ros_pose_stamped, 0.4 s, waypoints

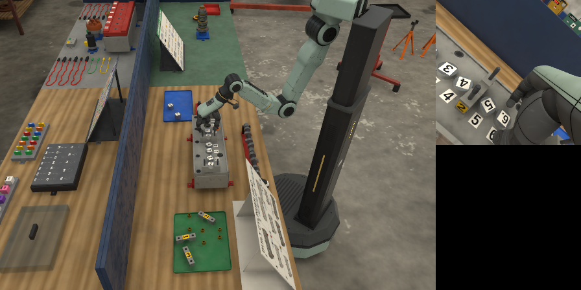R 371 449 146, 0 0 -100, 65 76 0, 31, tips 20 21 149, 20 90 150, 8 52 86, -14 50 74. Base. Camera -453 1496 1247, 44 -60 -67, -80 -60 2
pose: {position: {x: 0.3714, y: 0.4492, z: 0.1460}, orientation: {x: 0.349, y: 0.937, z: 0.002, w: 0.002}}
gripper: {position: 0.0307}
thumb: {thumb_x: 0.0200, thumb_y: 0.0214, thumb_z: 0.1487}
index: {index_x: 0.0196, index_y: 0.0904, index_z: 0.1504}
middle: {middle_x: 0.0084, middle_y: 0.0519, middle_z: 0.0858}
ring: {ring_x: -0.0136, ring_y: 0.0499, ring_z: 0.0743}
base: {forward: 0.0000, left: 0.0000, turn_left: 0.000}

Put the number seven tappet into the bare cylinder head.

pose: {position: {x: 0.3760, y: 0.4489, z: 0.2153}, orientation: {x: 0.349, y: 0.937, z: 0.002, w: 0.002}}
gripper: {position: 0.0341}
thumb: {thumb_x: 0.0197, thumb_y: 0.0193, thumb_z: 0.1487}
index: {index_x: 0.0195, index_y: 0.0936, index_z: 0.1504}
middle: {middle_x: 0.0079, middle_y: 0.0523, middle_z: 0.0891}
ring: {ring_x: -0.0136, ring_y: 0.0485, ring_z: 0.0793}
base: {forward: 0.0002, left: 0.0000, turn_left: 0.000}
